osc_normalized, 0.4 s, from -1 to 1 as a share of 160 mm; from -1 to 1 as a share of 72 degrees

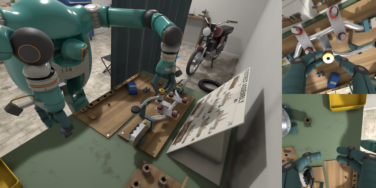R 428 -268 994, 0 0 -100, -100 6 0, 34, tips 0 -26 130, 12 25 131, -12 25 130. L 548 148 970, 0 0 -100, -44 -90 0, 29, tips 0 24 146, 12 -22 147, -12 -22 147. Base. Camera 762 -406 1346, -41 71 -57, 83 55 9

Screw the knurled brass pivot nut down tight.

[0.000, 0.000, 0.000, 0.000, 0.000, 0.000, 0.46, 0.000, 0.000, 0.000, 0.000, 0.000, 0.000, 0.000, 0.000, 0.000, 0.010, 0.004, 0.001, 0.001, 0.002, 0.631, 0.55, 0.000, 0.000, 0.000, 0.000, 0.000, 0.000, 0.000, 0.000, 0.000, 0.000, 0.000, 0.000]
